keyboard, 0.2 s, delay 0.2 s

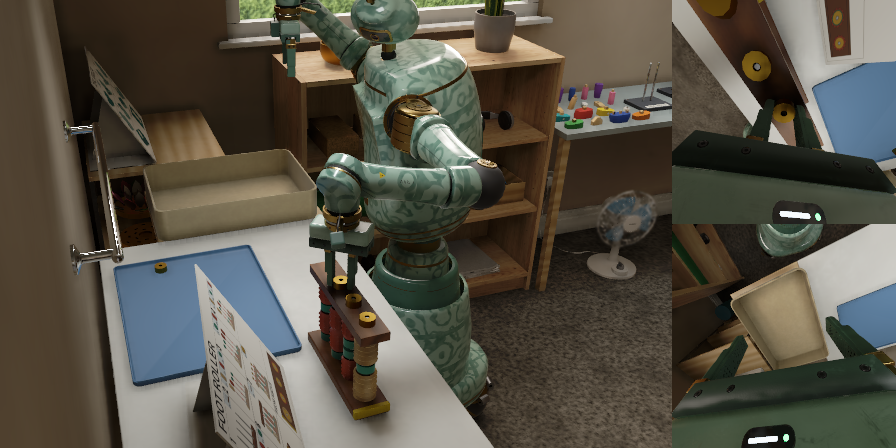R -118 522 1849, -1 100 0, 16 0 -99, 110. L 15 733 1148, 0 100 0, -95 0 32, 28. Base. Camera 933, 0 47 88, 100 -1 0

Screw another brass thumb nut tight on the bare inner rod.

L> e23 x28
